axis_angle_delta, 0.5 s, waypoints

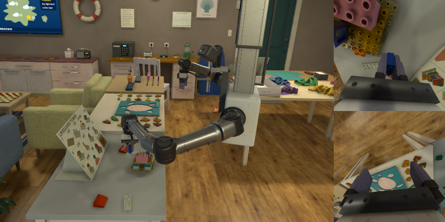R 420 -420 292, 0 0 -100, 0 100 0, 94. L 584 259 84, 1 0 -100, 93 36 1, 15. Base. Camera 65 1511 832, 22 -91 -36, -97 -25 2

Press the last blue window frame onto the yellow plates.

right position: 0.0 0.1 0.0; rotation: -0.91 0.41 -0.03 0.1
left position: -5.9 1.4 0.1; rotation: 0.02 0.04 -1.00 11.2; gripper: 0.0
base: 0.0 0.0 0.0
